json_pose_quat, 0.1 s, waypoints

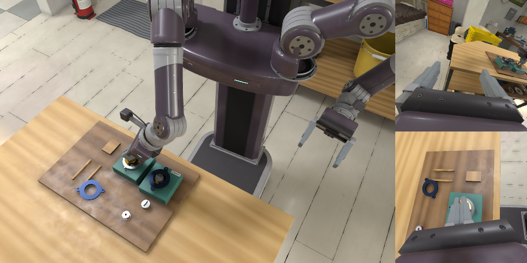R 446 -140 82, 13 -60 -79, -98 -18 -3, 3. L 226 341 120, 96 -17 -24, -14 -98 13, 94. Base. Camera 827 285 876, -54 -28 -79, -45 89 -1
{"right": {"position": [0.446, -0.140, 0.082], "rotation": [0.199, 0.722, -0.610, 0.259], "gripper": 0.003}, "left": {"position": [0.226, 0.341, 0.120], "rotation": [0.093, 0.788, -0.018, 0.608], "gripper": 0.094}, "base": [0.000, 0.000, 0.000]}

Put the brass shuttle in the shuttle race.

{"right": {"position": [0.446, -0.139, 0.080], "rotation": [0.234, 0.715, -0.593, 0.287], "gripper": 0.000}}
